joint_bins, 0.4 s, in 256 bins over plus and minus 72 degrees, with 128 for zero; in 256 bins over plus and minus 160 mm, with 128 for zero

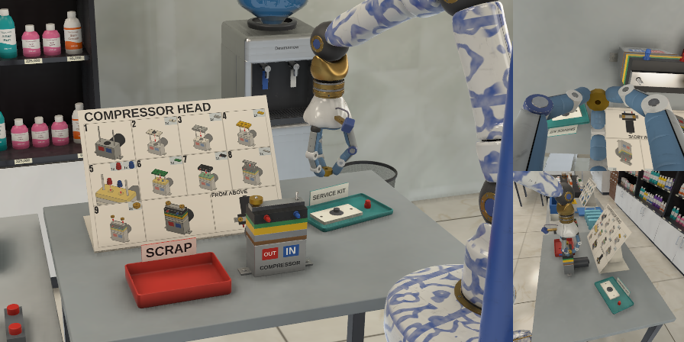R joints 3 19 10 102 -4 59 -39, 497 39 202, 1 -1 -100, 67 74 0, 21, tips 0 -19 146, 17 8 146, -15 8 146. Torso joints 539. Base. Camera -753 1001 797, 79 -50 -36, -54 -84 1

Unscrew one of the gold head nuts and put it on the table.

137 139 110 141 136 104 167 9 128 130 127 125 126 126 131 126 126 128 128 128 128
